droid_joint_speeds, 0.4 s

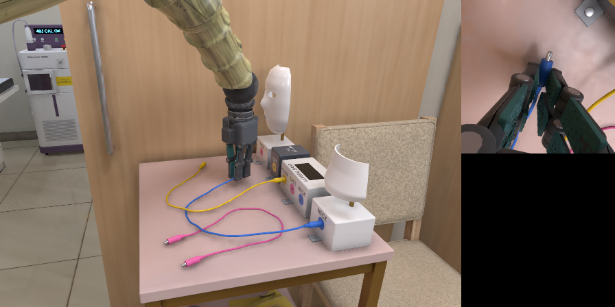R joints 112 -6 41 72 -45 -55 31, 827 163 842, 0 0 -100, 37 -93 0, 10. Torso joints 606. Base. Camera 526 -626 1253, 30 87 -39, 94 -33 1

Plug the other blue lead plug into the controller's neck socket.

[0.18, 0.26, -0.16, 0.29, 0.06, 0.12, 0.41, 0.95, 0.000, 0.000, 0.000, 0.000]
